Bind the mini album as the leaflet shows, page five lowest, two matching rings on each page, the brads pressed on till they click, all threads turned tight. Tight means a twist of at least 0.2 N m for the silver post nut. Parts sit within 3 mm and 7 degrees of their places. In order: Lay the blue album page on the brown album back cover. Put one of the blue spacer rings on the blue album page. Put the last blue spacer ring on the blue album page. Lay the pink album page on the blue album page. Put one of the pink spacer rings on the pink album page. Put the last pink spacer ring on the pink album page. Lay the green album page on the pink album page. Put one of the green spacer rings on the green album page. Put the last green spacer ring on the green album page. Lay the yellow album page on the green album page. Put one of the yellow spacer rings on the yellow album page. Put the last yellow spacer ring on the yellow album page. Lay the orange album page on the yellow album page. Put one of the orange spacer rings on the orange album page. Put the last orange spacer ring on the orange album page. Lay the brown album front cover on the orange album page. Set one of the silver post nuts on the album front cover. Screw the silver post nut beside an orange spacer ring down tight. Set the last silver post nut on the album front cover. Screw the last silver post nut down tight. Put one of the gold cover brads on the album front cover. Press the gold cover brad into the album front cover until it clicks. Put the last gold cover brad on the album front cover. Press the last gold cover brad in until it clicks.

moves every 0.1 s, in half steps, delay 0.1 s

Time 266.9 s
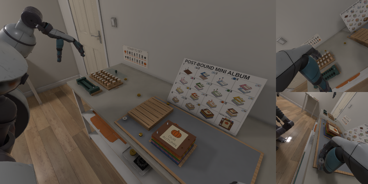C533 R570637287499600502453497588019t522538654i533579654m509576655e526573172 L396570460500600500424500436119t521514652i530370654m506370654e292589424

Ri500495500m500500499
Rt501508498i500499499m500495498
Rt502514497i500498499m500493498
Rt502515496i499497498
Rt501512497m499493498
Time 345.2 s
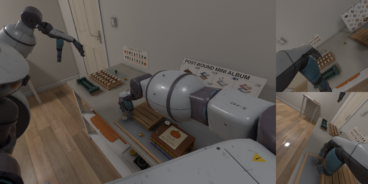C533 R481629395499600501451498587037t521530653i534587654m509586654e554543280 L396570460500600500424500436119t521514652i530370654m506370654e292589425

R489512504e494490513
R497502501501502498500e498494505
Re500496500
R500502500500500500500
hold
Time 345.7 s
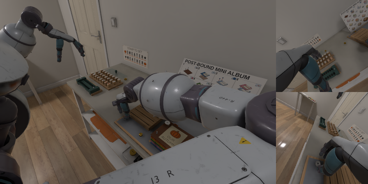C533 R479631396499600502454498589037t521530653i534587654m509586654e554542282 L396570460500600500424500436119t521514652i530370654m506370654e292589424

R501502498
R500514496
R497526492
R498532495
R499526497e503512503
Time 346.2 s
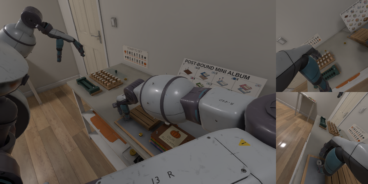C533 R478634395499600502454497589037t521530653i534587654m509586654e555545282 L396570460500600500424500436119t521514652i530370654m506370654e292589424

R500516500e501504503
hold
hold
hold
Rt500501500m500499500
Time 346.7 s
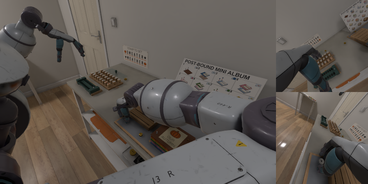C533 R479637395499600502454497589036t521530653i534587654m509586654e555546283 L396570460500600500424500436119t521514652i530370654m506370654e292589425

Rt500504500i500497500m500495500
hold
Rt500505500i500497500m500495500
Rt500504500i500497500m500495500
Rt500504500i500497500m500495500
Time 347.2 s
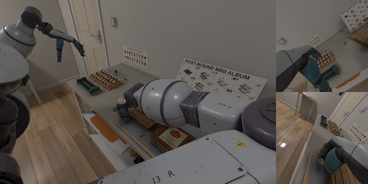C533 R479637395499600502454497589026t521535653i534583654m509580654e555546283 L396570460500600500424500436119t521514652i530370654m506370654e292589425

Rt500504500i500497500m500495500
Rt500504500i500497500m500495500
Rt500501500i500497501m500499500
Rt500499500i500497501m500501500
Ri500496500
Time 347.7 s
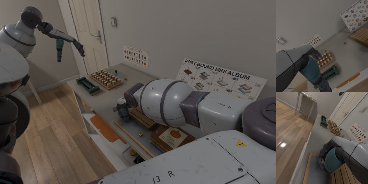C533 R479637395499600502454497589020t521537653i534579655m509576655e555546283 L396570460500600500424500436119t521514652i530370654m506370654e292589425

Rt500503499i500498499m500498499
Rt501510498i500497499m500495499
Rt501512497m500495498
Rt501509498i499496499
Rt501509497i499494498m500496498
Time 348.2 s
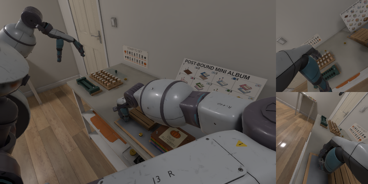C533 R479637395499600502454497589016t522540653i534578655m509574654e555546283 L396570460500600500424500436119t521514652i530370654m506370654e292589425

Rt501510497m499495498
hold
hold
hold
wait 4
R501482498
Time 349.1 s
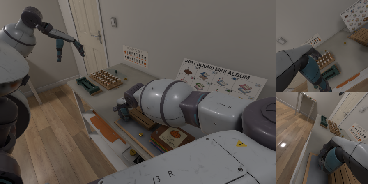C533 R479637395499600502454497589015t522540653i534578654m508573654e555546283 L396570460500600500424500436119t521514652i530370654m506370654e292589425

R507462494
R519442482e501468459
R534436469e503470440
R545430459t501511497i499493498e504472423
R553432451t501512497m500495498
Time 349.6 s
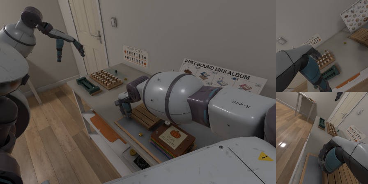C533 R485623389499600503454497589015t522540653i534578654m508573654e555539271 L396570460500600500423500436119t521514652i530370654m506370654e292589424

R560442446t501514497i498492498m500494498
R566456442t501514496e507512402
R571476435i498491498e503516401
R574490433e501524402
R574502433e499534405
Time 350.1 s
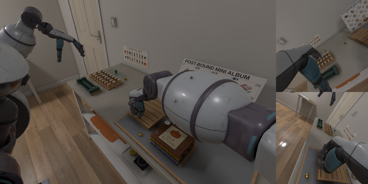C533 R502613373499600503454497589014t522541653i534578655m508573654e556542245 L396570460500600500423500436119t521514652i530370654m506370654e292589425

R574506434e496534408
R568510441e493532418
R559512448e491526432
R544510461
R529506474t500512496i498492497
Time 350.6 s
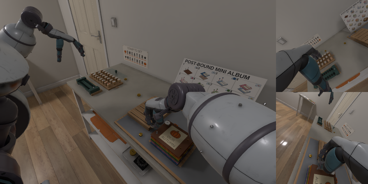C533 R518616358498600503454497589014t522541653i534578655m508573654e554550225 L396569460500600500423500436119t521514652i530370654m506370654e292589424

R517504488t500510497i499493497m500495498
Rt500509498
R500500500i499494498m500496498
hold
hold
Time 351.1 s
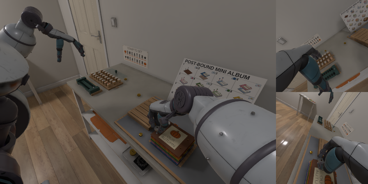C533 R520616357498600502454497589015t522540653i534577654m508573654e554551223 L396570460500600500424500436119t521514652i530370654m506370654e292589424

R500504500
R500508500
R498510499
R498510499
R501510498
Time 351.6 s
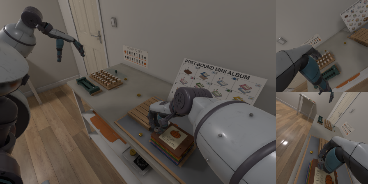C533 R520618357498600502454497589015t522540653i534577654m508573654e554552223 L396570460500600500424500436119t521514652i530370654m506370654e292589425

R501510498
R500510500
R500510500
R500512500
R500510500
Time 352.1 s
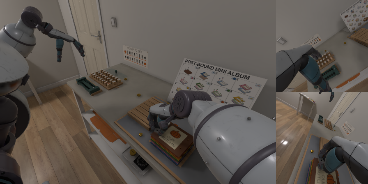C533 R520620356498600502454497589015t522540653i534577654m508573653e554553223 L396570460500600500424500436119t521514652i530370654m506370654e292589424

R500506500
hold
Rt500510497m500497499
hold
Rt500508498i499496499m500498499
R500500500500494500500t500502500i500499500m500499500
R500500500500490500500t500499500i500501500m500500499
